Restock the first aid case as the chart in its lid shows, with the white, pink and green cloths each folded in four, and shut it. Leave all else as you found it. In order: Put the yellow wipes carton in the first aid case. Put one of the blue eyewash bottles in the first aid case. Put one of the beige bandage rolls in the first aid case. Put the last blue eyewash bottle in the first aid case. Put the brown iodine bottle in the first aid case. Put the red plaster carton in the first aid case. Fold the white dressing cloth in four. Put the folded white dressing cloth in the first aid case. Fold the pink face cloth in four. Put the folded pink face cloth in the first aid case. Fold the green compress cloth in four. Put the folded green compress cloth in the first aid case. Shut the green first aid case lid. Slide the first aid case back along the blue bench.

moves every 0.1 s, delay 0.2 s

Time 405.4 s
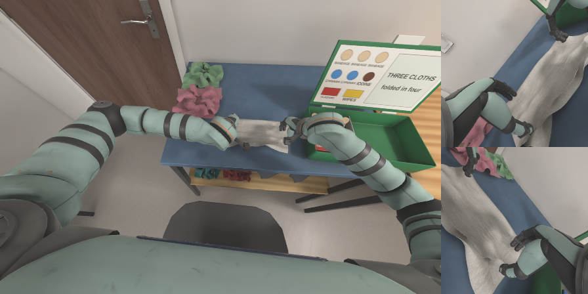C562 R564622329500600501495499600038t513514604i518565605m504565605e617591253 L514618333506598518471519406059t513496604i517425605m503424605e430573310 E506554

R500506499 L499508497
R500504499 L499507498
R499501499
L499500499
hold
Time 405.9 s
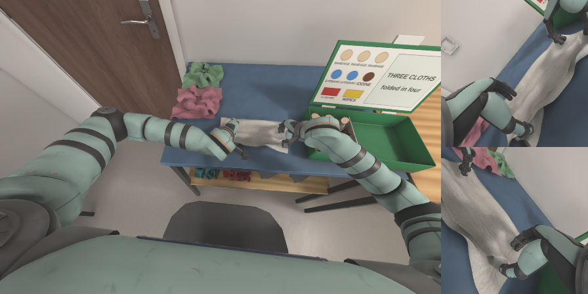C562 R564625329500600502495498600038t513514604i518565605m504565605e617593252 L514623331508597523472524407059t513496604i517425605m503424605e430577309 E506554

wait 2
R499499500
R499500500 L500499499
R500501499
Rt500496500i500503500m500503500 L499499499
R499499497t500490500i500508500m500508500 L496500500
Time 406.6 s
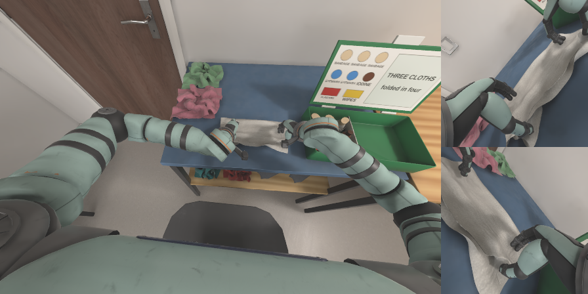C562 R564626329500600502495498600038t513514604i518565605m504565605e616593252 L514623331507597523472524407059t513496604i517425605m503424605e430577309 E506554

R499499497t499488500 L494499501
R500500496t500489500 L493499501
R500500496 L493499502
R500500496t500495500 L493499501
R500500496t500498500 L493500501
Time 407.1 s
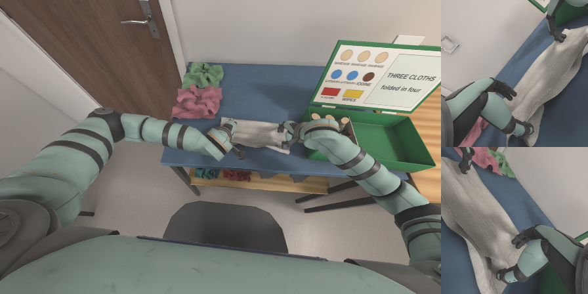C562 R564626328500600501495499600056t512504604i518572605m504572605e617593251 L512624331508597523471524407059t513496604i517425605m503424605e428576309 E506554

L493500501
Rt500500501 L493500501t499501500
Rt500501500 L493500502
Rt500502500 L493500502
Rt500506500i500496500m500498500
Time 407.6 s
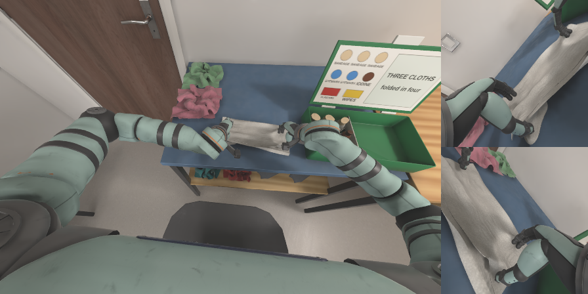C562 R564626327500600501495499600058t513502604i518573605m504572605e617593251 L508624333508597523472524407059t514496604i517425605m503424605e425575308 E506554

Rt500514500i500490500m500495500 Lt498502500
Rt501519499i500487499m500493499 Lt497502500
Rt500514499i500492499
Ri500495500m500495500
Rt499493501i500508501m500502501
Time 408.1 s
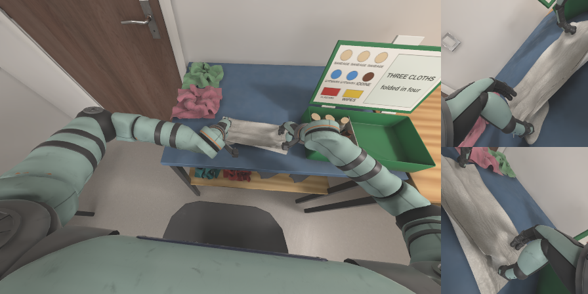C562 R564626327500600501495499600038t513515604i518562605m504567605e617593251 L507624333508597523472524407060t513497605i517425605m503424605e423575308 E506554

Rt499485501i500512501m500507501
Rt499483500 L499500499
R499499499t499489500i500502500m500501500 L499499499t498503499i500498500
R500497499t500488499i500504500m500504500 L499496499
R500493499 L499492499i500499500
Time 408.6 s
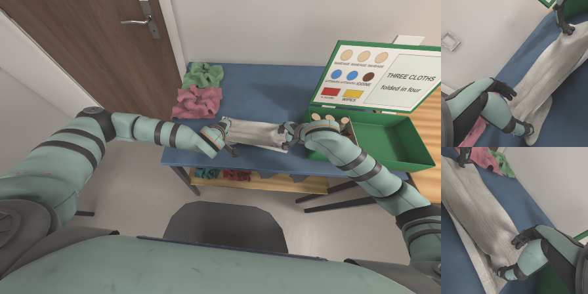C562 R564626327500600501495499600052t513507604i518571605m504571605e617593251 L507623333507597522472524407060t513497605i517425605m503424605e423575308 E506554

R499488498t500497500 L500488499t500501500
R499484498t500503500 L500485499t501499500
R499482499t500505501 L499482499
R499484500 L499484499e500490504
R500491500t500503500 L500491499
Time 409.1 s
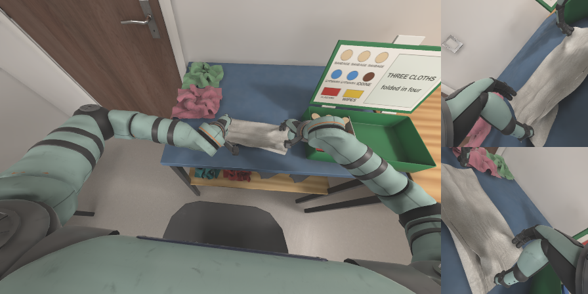C562 R564621327499600502495498600062t513500604i518574605m503574605e618591251 L507618333508597523471524407063t512499604i517423605m503424605e423573308 E506554

R500496499
hold
L499498499
R498498500t500501500i500499500m500499500 L499498499500501500500t501499500i500501500m500501500
R497497501500497500500 L501498499500504501500
R496496502500494500500i499500500m500499500 L503497499499507501500t501497500i500502500
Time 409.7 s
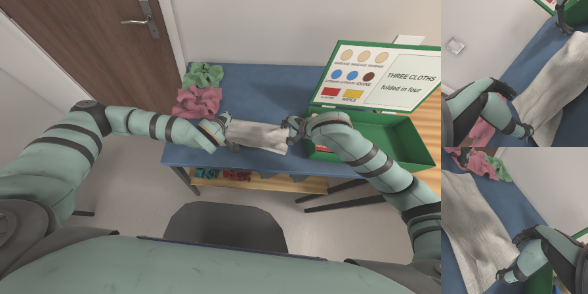C562 R564618327500600502495498600058t513504604i518574605m503574605e619589253 L507615333507597523472524407062t512498604i517423605m503424605e423571309 E506554

R495495504500492500500t500508500i500496500m500498500 L504496498498509501500t500489500i500506500m500503500
R493495504500490500500t500502500i500499500m500499500 L505496497498511501500t500494500i500504500m500504500
R491494505500488500500t500504500i500495500m500496500 L506496497498513501500t500491500i500506500
R491494505500488500500t500508500i500495500m500496500 L506496497498514502500t500499500i500501500m500501500
R492495505500488500500t500501500i500499500m500499500 L506496498498515502500t500499500i500504500m500505500
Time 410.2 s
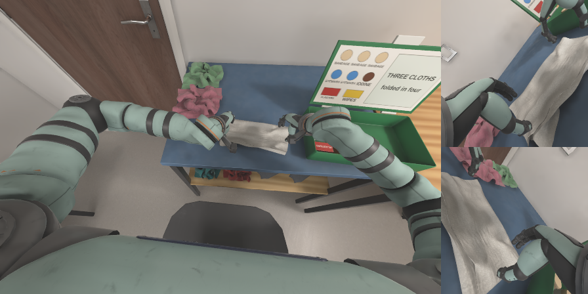C562 R562616329499600501483499599051t513509604i518572605m503573605e619588255 L509614332508598520458521412051t513491604i517428605m503427605e421567310 E506554

R491495505500487500500t500504500i500496500m500495500 L507496497497515501500t500492500i500506500m500504500
R491495505500487500500t500502500i500495500m500495500 L507496497497514501500t500500501i500501500m500501500e500485504
R491495505500488500500t500504500i500495500 L507497497498514502500t500496500i500505500m500504500
R491496505499488500500t500504500i500495500m500495500 L507497497498514502500t500498500i500505500m500505500
R491497505500488500500t500504500i500495500m500495500 L507497497498514501500t500496500i500505500m500509500
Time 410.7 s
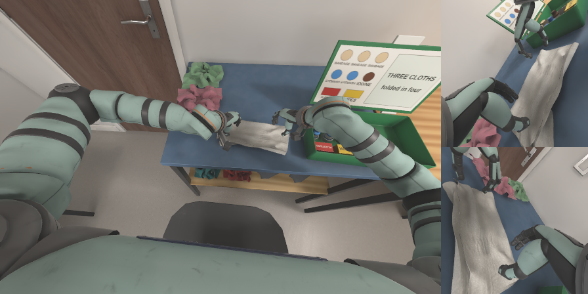C562 R557614332499600501460499592041t513513604i517567605m504567605e619585260 L513613331510599513435516426040t513485604i517434605m503431605e420560312 E506554

R491498505500488500500t500504500i500495500m500495500 L507499497498514501500t500496500i500505500m500504500
R490498505500488500500t500501500i500499500m500499500 L508499496498514502500t500496500m500504500
R491498504500488500500t500510498i500493498m500496499 L508498497498514502500t500495499i500504499m500501500
R491498504500488500500t500502500i500499500m500498500 L507498497499515502500t499500500i500501500
R491499505500488500500t500509498i500493499m500496499 L507499496499515502500t500496499i500503500m500501500
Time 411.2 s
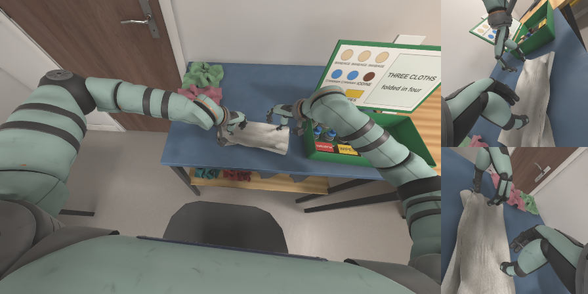C562 R552613335500600500440500580030t513518604i517560605m504561605e616583265 L518613329509599507417511445030t513482604i517440605m503439605e422554314 E506554

R491499505500488500500t500497501i500502501m500500501 L507500496499514502500t501485496i500510498m500505499
R491500505500488500500m500501500 L508500496500514502500t500501500i500499500m500499500
R490500505500488500500 L508500496500514502500t500504501m500501500e515485504
R490500504500488500500 L508501496499514502500i500494501m500499501
R490500504501488500500 L508501496499514502500
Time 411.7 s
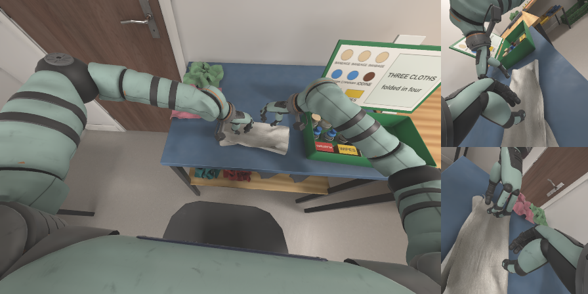C563 R548614339500600500423500563023t513522604i517557605m504558605e613583270 L522613328506600503405506470015t513472602i517447604m503442604e427547316 E506554

R491501504501488500500 L508501497500514502500
R490502504500488500500 L509502496500515502500
R489503503500489500500 L509503496500515502500
R489503503500489500500 L509504496500514502500
R488506503500488500500 L510507495500514501500
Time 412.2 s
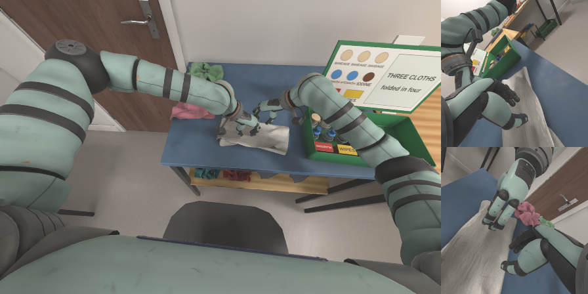C562 R543615342500600500410500544026t513520605i517558605m504559605e607583276 L527615326502600501400502497026t513480604i517441605m503441605e436543317 E506554

R488510502500489500500 L510511495500513501500
R492515501500492499500 L507515497500509500500
R496517500500495499500e488511501 L503516498500505500500
R498513499 L501513498
R499507499 L500508498
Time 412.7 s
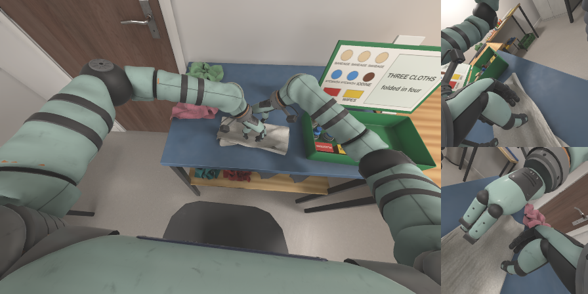C562 R537621343500600499403500525026t513520605i517558605m504559605e600584280 L532621325500600500402500521026t513480604i517441605m503441605e442553317 E506554

R499502499501500500500 L499503498
L499500499
hold
hold
R500499499
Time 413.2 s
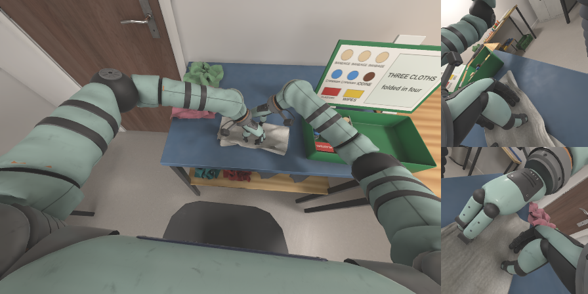C563 R537625344500600500403500523026t513520605i517558605m504559605e599587280 L532625324500600500403500523026t513480604i517441605m503441605e444556317 E506554

R500500499 L499500499
R500501499 L499501499
R499502499
Lt499501500
L499501499
Ri501501500 Li501500501
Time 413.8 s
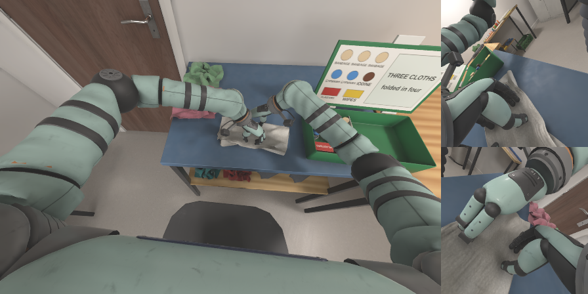C562 R537626344500600500403500523027t513520605i517558605m504559605e598588280 L532625325500600500403500522026t513480604i517441605m503441605e444557317 E506554

L499502500
Lt500501501
Li500499500m500501500
L499502499
Rt500505500i500497500m500496500 Lt500496500i500505500m500505500
Ri500496500 Lt500494500m500505500
Rt500506500i500496500m500496500 L499501499i500505500m500505500
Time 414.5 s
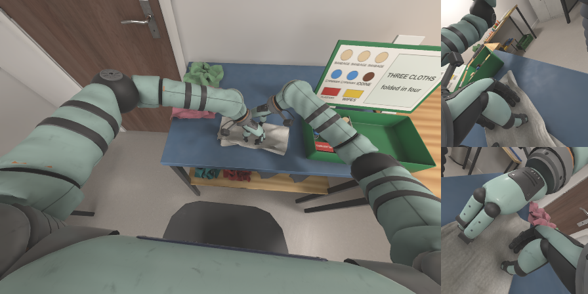C562 R537626344500600500403500523027t513520605i518558605m504559605e598588280 L533625325500600500403500522025t512480605i518442605m503442605e444557317 E506554

Rt500505500i500496500m500496500 Lt500494500i500506500m500505500
Rt500505500i500496500m500496500 Lt500494500i500506500m500505500
R500501499t500506499i500495500m500496500 L499502500t500493500i500506500m500505500
Rt500506499i500495500m500496500 Lt501493499i500507499m500505499
Rt500506499i500495500m500496500 Lt501493499i500508499m500506500
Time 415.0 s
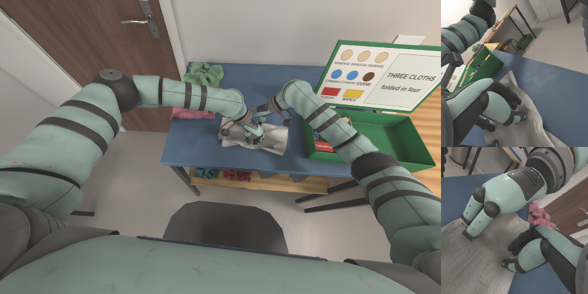C562 R537626344500600500403500523016t512524605i518553605m504553605e598587280 L533625325500600500403500522012t512474605i518449606m503450605e444557317 E506554

Ri500494500m500496500 Lt500497499i500507499
Rt500503500i500495500m500496500 L499501499i500504499m500505500
Rt500503500i500494500m500496500 Li499500499m500506499
Rt500503500i500494499m500495500 Lm500506499
R500502499t500504500i500493498m500495500 L499502500m500506500
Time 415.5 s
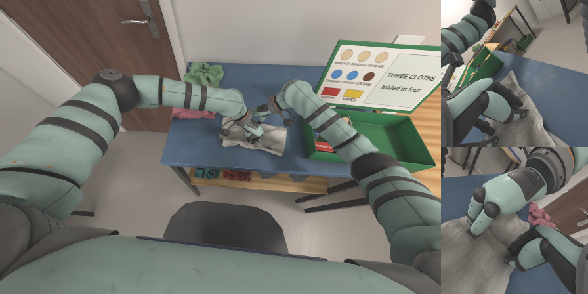C562 R537626344500600500403500523003t513531604i518546606m504547605e598588280 L533625324500600500403500522004t512472605i518455606m503456606e444557317 E506554

Rt500505500m500495500 Lt502489497i500506498m500503498
Rt500501500i499499500m500495500 Lt503478492i499513495m501505496
Rt500504499i499497499m500499499 Lt504468485i499519491m501508494
Rt502516494i498488495m500495497
Rt503527488i498482491m501492495
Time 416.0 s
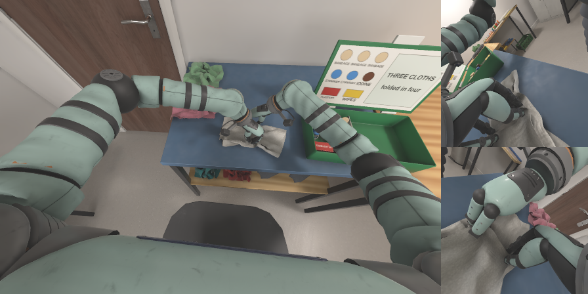C562 R537626344500600500403500523000t513531605i518544606m504542606e598588280 L533625325500600500403500523000t512468604i517458604m503459605e444557317 E506554

Rt504531484i497478489m501489494
Li499517491m502509495
hold
hold
Rt504531484
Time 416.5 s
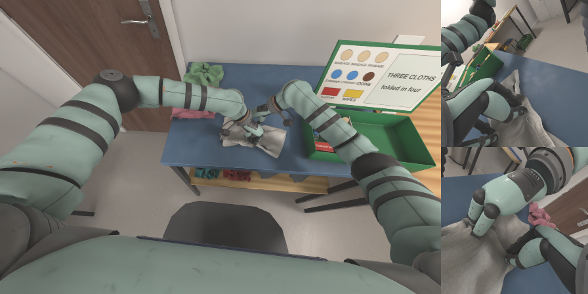C562 R537626344500600500403500523000t513532605i518543606m503542605e598588280 L533625325500600500403500523000t512466604i517458604m502459604e444557317 E506554

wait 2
R500494500 L499494499
R500487499 L499487499
R500482499 L499482499
R499480499 L499481498
R499483498 L499485498500501500500
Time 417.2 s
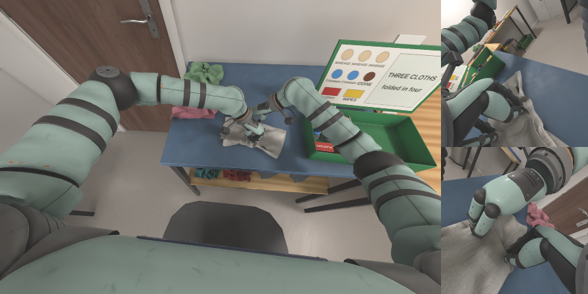C563 R537622343500600500403500523000t513532605i518543606m503540604e599586280 L532622324500600500403500522000t512466603i518459604m502459604e443555317 E506554

R500489498 L499489499
R500494499 L499494499
R499497500
hold
hold
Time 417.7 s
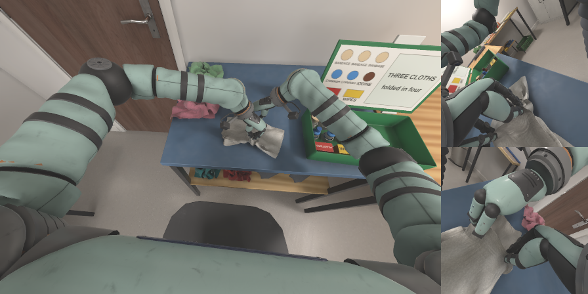C563 R537617344500600500403500523000t513532605i518543606m503540604e601583281 L532616324500600500403500523000t512466603i518459604m502459604e442551317 E506554

hold
R500493499 L500493499
R500487499500499500500 L500487499500499500500
R499481499 L500481499
R499476499 L500476498
R500473499500499500500 L500472498500499500500
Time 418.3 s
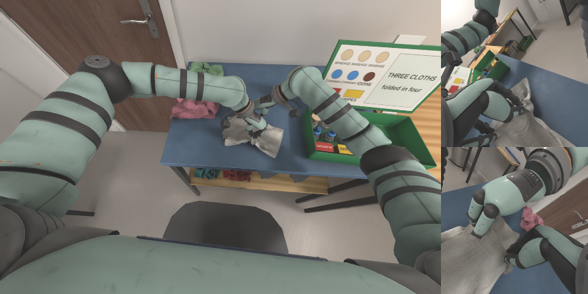C563 R537614344500600500403500522000t513532605i518543606m503540604e601582282 L532614324500600500403500523000t512466603i518459604m502459604e442549317 E506554

R500471499 L500471499e499480500
R500470500500499500500 L500471499500499500500
R499470500 L501470499
R500471500499498500500 L501470499500499500500
R501470500 L501470499500498500500
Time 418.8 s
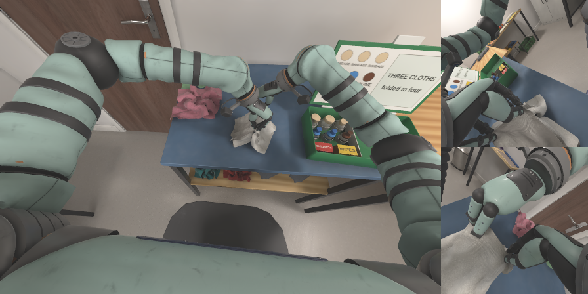C562 R537600344500600500402500521000t513532605i518543606m503540604e603574286 L533600324500600500402500521000t512466603i518459604m502459604e441539318 E506554

R501470500500499500500 L501471499500498500500
R500470499500498500500 L501471499
R501470500500498500500 L501470499500499500500
R502471500 L502471500500498500500
R501475499500499500500 L502475500500498500500
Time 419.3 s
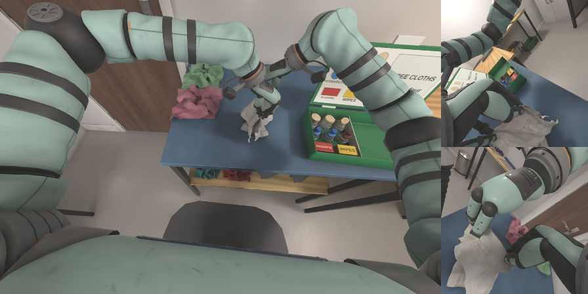C562 R537584344500600499402500518000t513532605i518543606m503540604e604563289 L534584324500600500402500519000t512466603i518459604m502459604e441530317 E506554

R501479499500498500500 L501479499
R501484500 L500484499
R500489500 L500489499e501492498
R499494499 L500494499500499499500e500496499
hold
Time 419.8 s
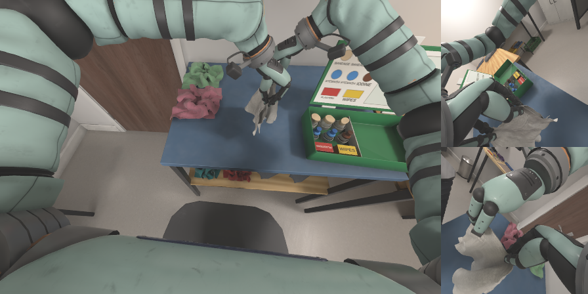C562 R539572345500600500401500516000t513532605i518543606m503540604e604555291 L535572325500600500401500516000t512466603i518459604m502459604e441524316 E506554

L499499499500500500500
hold
hold
hold
hold
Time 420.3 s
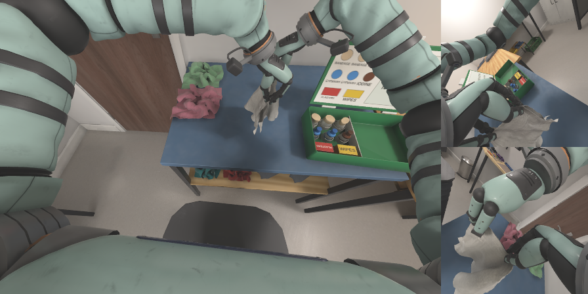C563 R539571345500600499401500516000t513532605i518543606m503540604e604554291 L535571325500600500401500516000t512466603i518459604m502459604e441522315 E506554

hold
hold
hold
hold
hold
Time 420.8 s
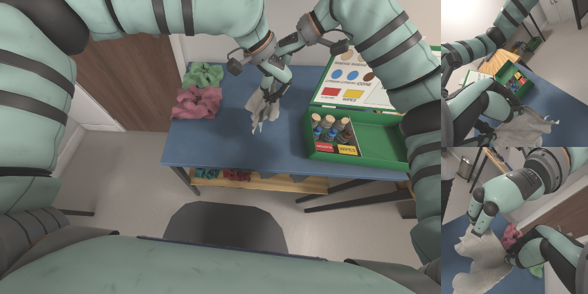C563 R538571345500600499401500516000t513532605i518543606m503540604e604554291 L535571325500600500401500516000t512466603i518459604m502459604e441522315 E506554

hold
hold
hold
hold
hold
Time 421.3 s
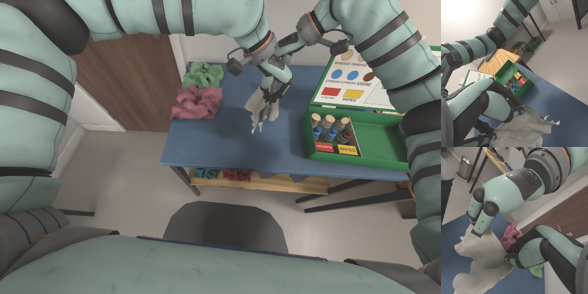C563 R538571345500600499401500516000t513532605i518543606m503540604e604554291 L535571325500600500401500516000t512466603i518459604m502459604e441522315 E506554

hold
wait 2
R504499499 L504499498
R509499499 L509500498
R515500498 L514501498
R519502498 L518503498
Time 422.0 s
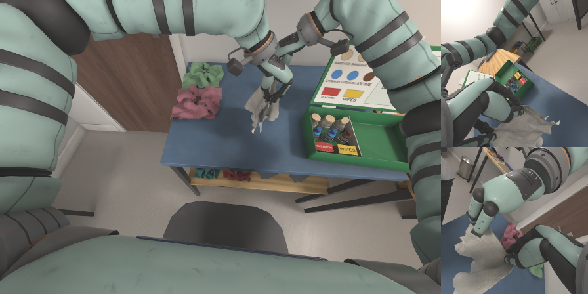C563 R539571345500600499401500516000t513532605i518543606m503540604e604554291 L536571324500600500401500516000t512466603i518459604m502459604e442522315 E506554

R520504498501500500500 L520505498
R520505498e508508492 L520506497
R519507497 L519507497
R518508497 L518508497
R519509497 L518511497
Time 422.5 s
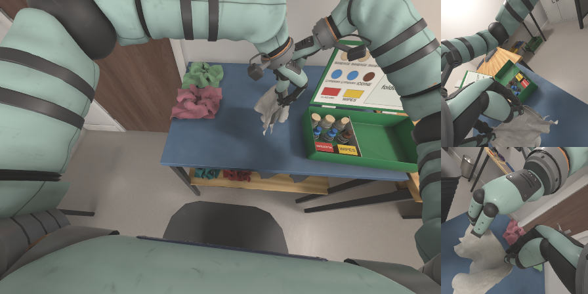C563 R549573344500600500401499516000t513532605i518543606m503540604e609557287 L546574324500600500401500516000t512466603i518459604m502459604e452524316 E506554

R519512497 L519513497
R517514497 L517514496
R514516497 L514516497
R508517498 L508517498e511509498
R501518499 L501517498e505509500
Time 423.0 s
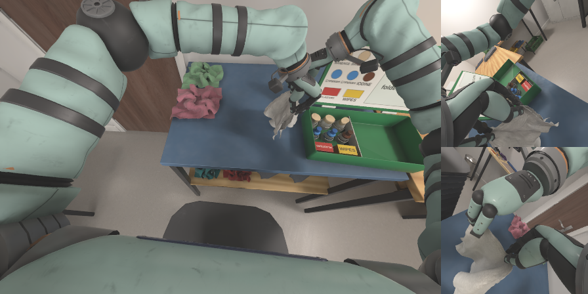C563 R560580343499600500401499516000t513532605i518543606m503540604e614560281 L557581323500600500401500516000t512466603i518459604m502459604e463529315 E506554

R494518499 L494518499
R488519500 L488519500
R486517501 L486517501
R485516501 L485516501
R483514501 L483515500
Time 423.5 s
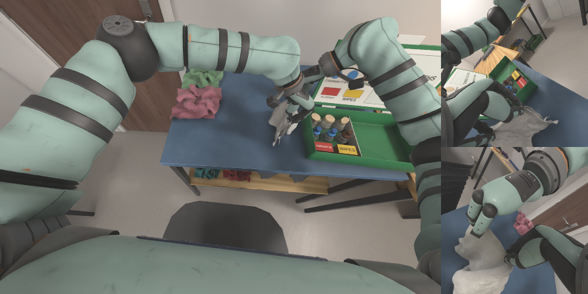C562 R560591343500600500401500516000t513532605i518543606m503540604e614567279 L557592323500600500401500516000t512466603i518459604m502459604e463535315 E506554

R481513501 L481514500
R481513501 L480513501
R481513501 L480512501
R482513501 L482513501
R483514501 L484514501
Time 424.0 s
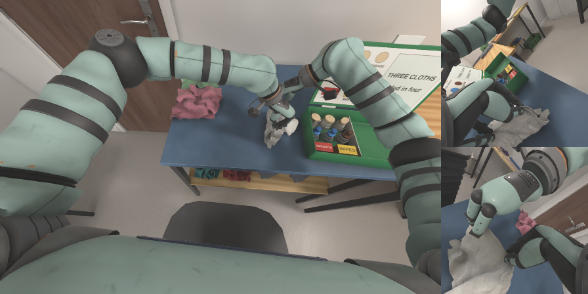C563 R551600344500600500401500516000t513532605i518543606m503540604e609573281 L548601324500600500401500516000t512466603i518459604m502459604e455540317 E506554

R485516500 L484516500500500501500e489508500
R485516500 L485517500e490508500
R486516501 L486517500e491512500
R486517501 L486517501e490513500
R486517501 L486517501e491513499
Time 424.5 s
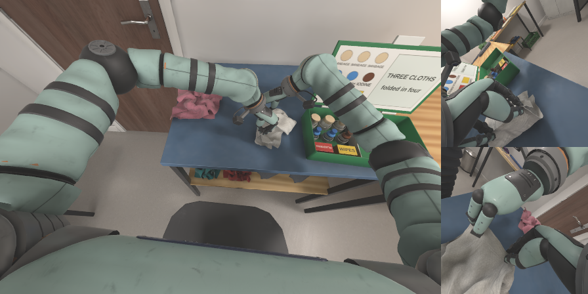C562 R543609345500600500401500516000t513532605i518543606m503540604e603578283 L539610325500600500401500516000t512466603i518459604m502459604e448544318 E506554

R487517500 L487517500e492514499
R490515500 L490515499e493512499
R492512500 L492512499e495511499
R494508500 L494508500e495508498
R496505499 L495505499e498506499
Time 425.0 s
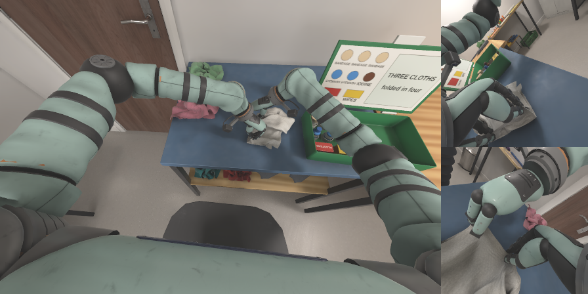C563 R536619346500600500401500516000t513532605i518543606m503539604e597584283 L533620326500600500401500516000t512466603i518459604m502459604e444550317 E506554

R498502499 L497503499e499504499
Le500503500
hold
hold
hold
